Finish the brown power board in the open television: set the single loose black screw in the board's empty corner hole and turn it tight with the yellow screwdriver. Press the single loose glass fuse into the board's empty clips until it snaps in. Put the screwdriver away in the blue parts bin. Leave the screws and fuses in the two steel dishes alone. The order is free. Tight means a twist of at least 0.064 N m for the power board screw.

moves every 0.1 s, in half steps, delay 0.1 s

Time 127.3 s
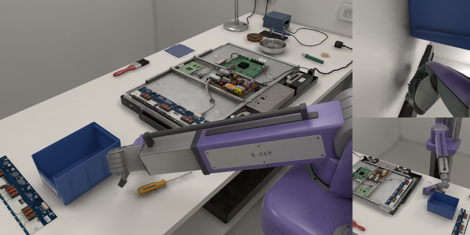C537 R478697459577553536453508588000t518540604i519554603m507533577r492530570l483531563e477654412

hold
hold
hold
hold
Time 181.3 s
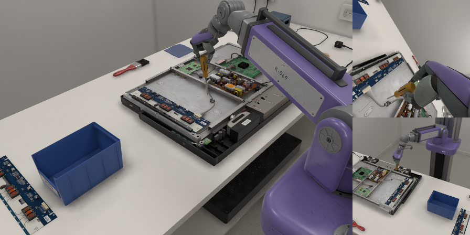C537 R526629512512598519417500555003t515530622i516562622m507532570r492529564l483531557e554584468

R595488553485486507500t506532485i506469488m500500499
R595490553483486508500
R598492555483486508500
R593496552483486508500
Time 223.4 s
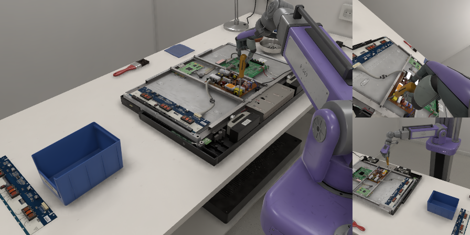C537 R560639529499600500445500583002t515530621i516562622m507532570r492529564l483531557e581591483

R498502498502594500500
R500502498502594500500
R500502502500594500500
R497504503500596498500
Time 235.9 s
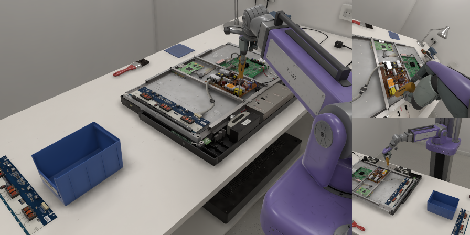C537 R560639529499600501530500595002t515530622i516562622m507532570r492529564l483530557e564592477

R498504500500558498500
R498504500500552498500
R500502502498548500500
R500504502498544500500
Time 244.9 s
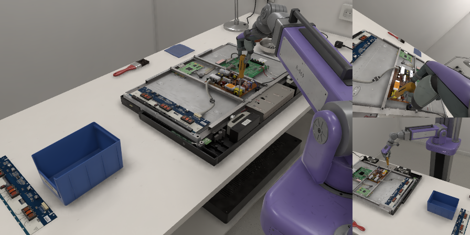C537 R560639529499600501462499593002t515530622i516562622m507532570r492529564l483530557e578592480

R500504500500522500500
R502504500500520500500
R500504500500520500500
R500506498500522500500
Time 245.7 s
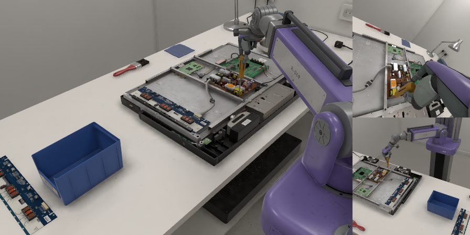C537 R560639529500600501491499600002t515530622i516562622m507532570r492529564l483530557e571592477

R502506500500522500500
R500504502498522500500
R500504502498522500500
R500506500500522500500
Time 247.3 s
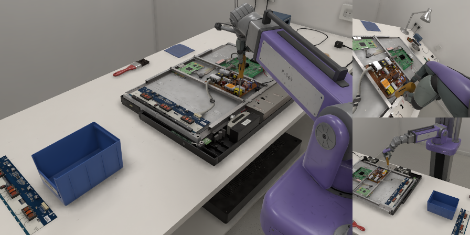C537 R560639529500600501549499587002t515530622i516562622m507532570r492529564l483530557e557592479

hold
R502500500
R502496500
R502494500500490500500
R502494500500476500500
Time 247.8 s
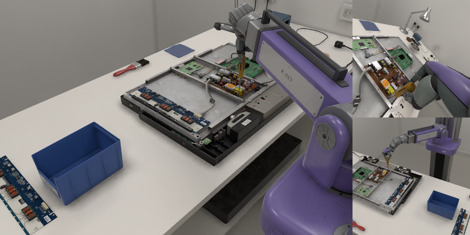C537 R560639529500600501546499589002t515530622i516562622m507532570r492529564l483530557e558591478

R502496500500460500500
R502498500500450500500
R502500500500444500500
R504498499500446502500
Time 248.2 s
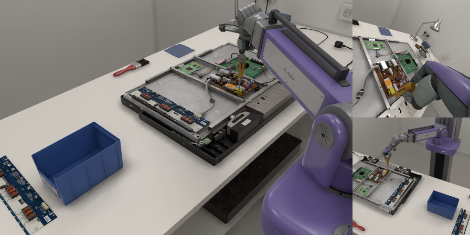C537 R560638529500600500514500599002t515530622i516562622m507532570r492529564l483530557e566591477

R504498499500456502500
R502498498502468500500
R500500500500482500500
hold
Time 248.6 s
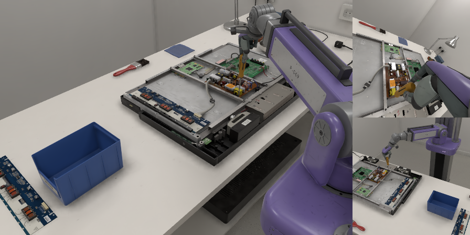C537 R560638529500600501489499599002t515530622i516562622m507532570r492529564l483530557e572591477

hold
hold
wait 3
R502500498
hold
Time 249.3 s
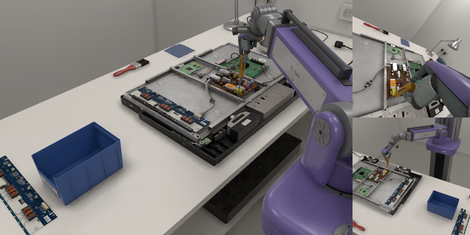C537 R560639529500600500489500599002t515530622i516562622m507532570r492529564l483530557e572591477

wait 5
R500498502
hold
hold
R500498500
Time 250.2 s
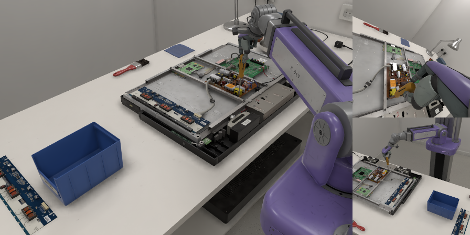C537 R560639529500600500489500599002t515530622i516562622m507532570r492529564l483530557e572591477

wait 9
R500500500
hold
R500500500
R500502498
hold
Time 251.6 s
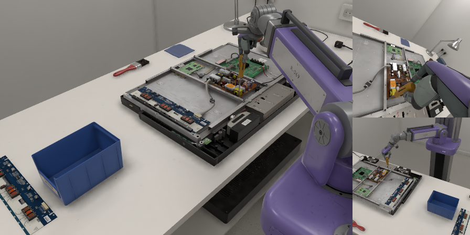C537 R560639529500600500489500599002t515530622i516562622m507532570r492529564l483530557e572592478

R502500500
R502500500
hold
R500502500
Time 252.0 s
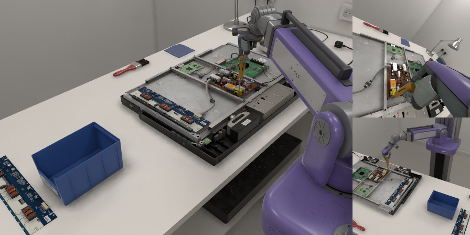C537 R560639529500600500489500599002t515530622i516562622m507532570r492529564l483530557e572592478

R500502500
R500498500
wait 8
R502500498
R502502498
R500504500
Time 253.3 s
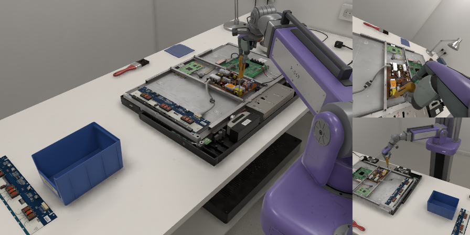C537 R560639529500600500489499599002t515530622i516562622m507532570r492529564l483530557e572592477

R500506500
hold
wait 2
R500506500500504500500
R500506500500508500500
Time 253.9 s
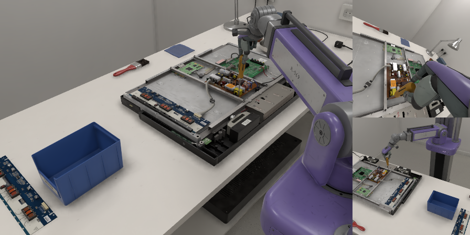C537 R560640529500600501490499599002t515530622i516562622m507532570r492529564l483530557e572592477

R500506498500510500500
R502506498500512500500
R502506500500512500500
R502506500500512500500
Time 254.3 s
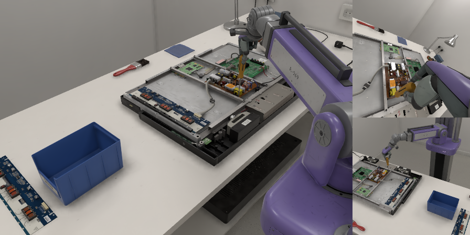C537 R560639529499600501498499600002t515530621i516562622m507532570r492529564l483530557e570592477

R500506502498512500500
R500506502498512500500
R498506500500512500500
R498506500500512498500
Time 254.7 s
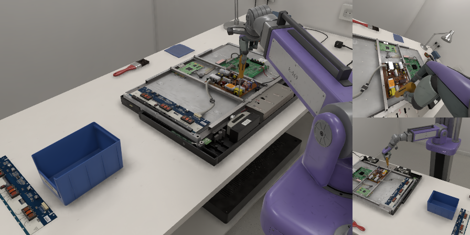C537 R560639529499600501506499600002t515530621i516562622m507532570r492529564l483530557e568592477

R498506498500512498500
R500506498500514500500
R500508500500514500500
R500506500500510500500
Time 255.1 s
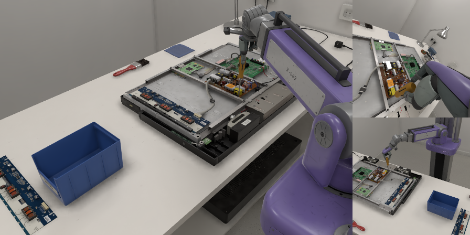C537 R560640529500600501517499599002t514530621i516562622m507532570r492529564l483530557e566592477

R500506502498506500500
R500506502498506500500
hold
R502506500500504500500
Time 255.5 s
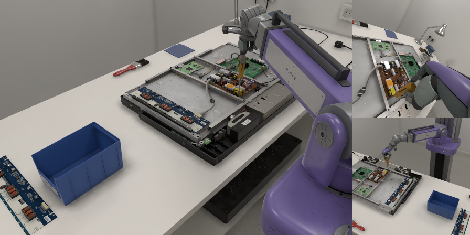C537 R560639530499600501519499598002t513530621i516562622m507532570r492529564l483530557e565592477

R502508500500504500500
R502506498500506500500
hold
R500506500500504500500
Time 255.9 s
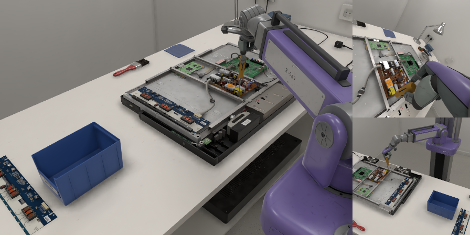C537 R560640529499600501522499598002t513530621i516562622m507532570r492529564l483530557e564592477

R500508500500504500500
R500508500500506500500
R502506500
R500506502498504500500t508532485
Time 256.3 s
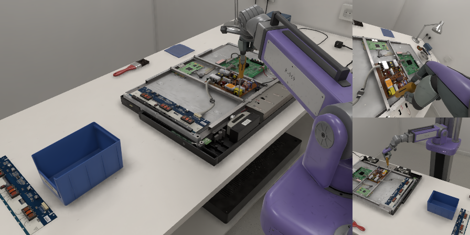C537 R560640529499600501525499597002t513530621i516562622m507532570r492529564l483530557e564592477

R500506502498504500500
R500506498500504500500
R500508498500506500500
R500506500
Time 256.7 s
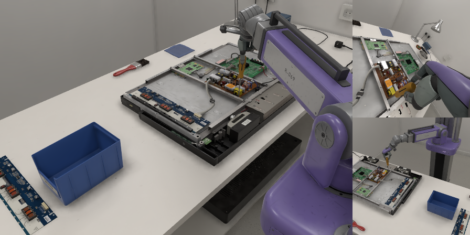C537 R560640529499600501528499596002t514530621i516562622m507532570r492529564l483530557e563592477

R502506502498504500500
R502508500500504500500
R500500500500500500500
hold
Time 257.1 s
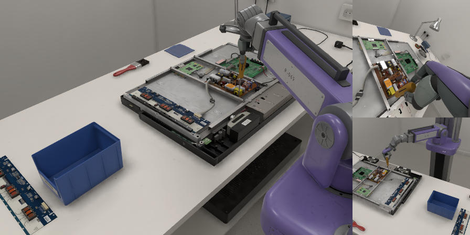C537 R560639529499600501529499596002t514530621i516562622m507532570r492529564l483530557e563592477

R500500502
hold
hold
Rt508532485
R500502500
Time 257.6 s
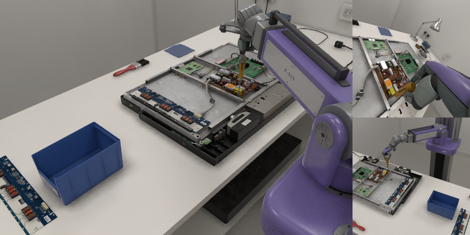C537 R560639530499600501529500596002t514530622i516562622m507532570r492529564l483530557e563592478

R500504500
hold
R500506500
R500506500500502500500
R502506498500504500500
R502506500500504500500
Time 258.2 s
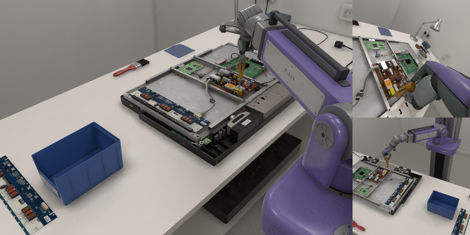C537 R560639530499600501529499596002t515530622i516562622m507532570r492529564l483530557e563592478

R500506500500506500500
hold
hold
R500506500500502500500
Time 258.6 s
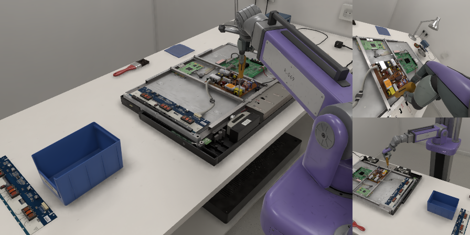C537 R560639530499600501532499595002t515530622i516562622m507532570r492529564l483530557e562592478

hold
R500506500500502500500
hold
R502506498500502500500
hold
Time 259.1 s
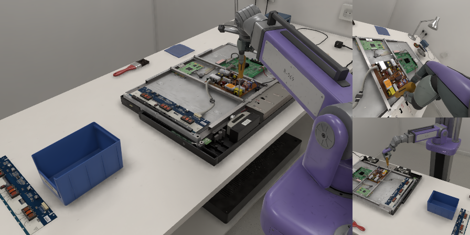C537 R560639529499600501533499594002t515530622i516562622m507532570r492529564l483530557e562592477

hold
hold
R503504503498498500500
R503498503498494500500
R500488500500494500500
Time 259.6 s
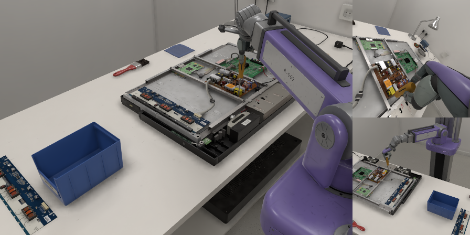C537 R560639530499600501531500595002t516530622i516562622m507532570r492529564l483530557e562592478

R500476500500492500500
R500460500500482500500
R502450502500472500500
R503454505500466500500
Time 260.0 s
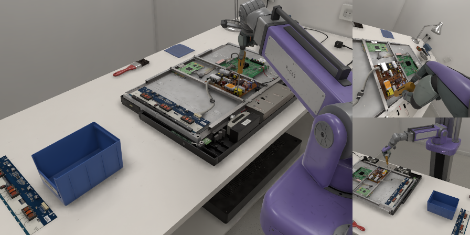C537 R560632530499600501519500598002t520530622i516562622m507532570r492529564l483530557e565586478

R505466515498464500500
R506480527496464499500
R510490537494464499500t501532485
R510498539494466499500
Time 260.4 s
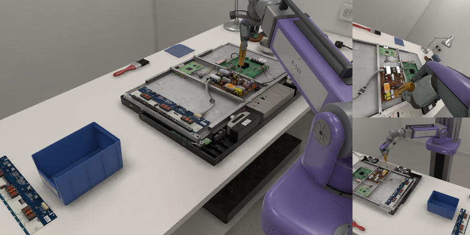C537 R561627535500600497492503600002t520530622i516562622m507532570r492529564l483530557e571581485

R509500541493466497500
R509500541493466497500
R507498541493464497500
R506498540493464497500
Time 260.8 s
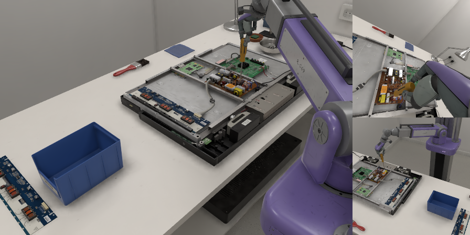C537 R563627544504600493467508594002t519530622i516562622m507532570r492529564l483530557e577580498

R508500539493464497500
R508500539493466497500t500532485
R510498539494466499500
R510498539494466499500
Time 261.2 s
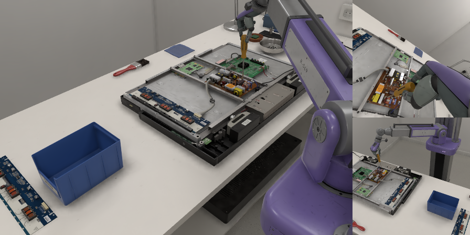C537 R565628552508599489444514582002t518530622i516562622m507532570r492529564l483530557e581578513

R507502535495466497500
R504508530495472497500
R505516523496482499500
R505522513498492500500
